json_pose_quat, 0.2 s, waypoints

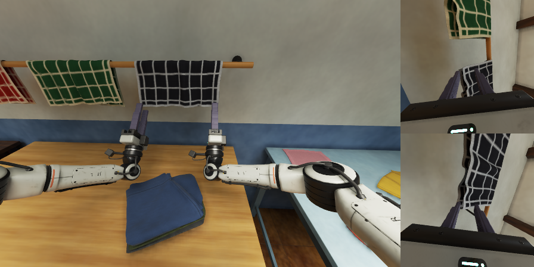R 697 -62 1175, 79 -4 62, -62 4 79, 43. L 704 249 1170, 79 -4 61, -61 4 79, 45. Base. Head 0 32. Camera 160 0 1389, 85 0 -53, 0 -100 0
{"right": {"position": [0.697, -0.062, 1.175], "rotation": [0.654, 0.317, 0.302, 0.617], "gripper": 0.043}, "left": {"position": [0.704, 0.249, 1.170], "rotation": [0.653, 0.318, 0.303, 0.617], "gripper": 0.045}, "base": [0.000, 0.000, 0.000], "head": [-0.002, 0.559]}

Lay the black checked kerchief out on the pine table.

{"right": {"position": [0.705, -0.062, 1.185]}, "left": {"position": [0.712, 0.248, 1.180]}}
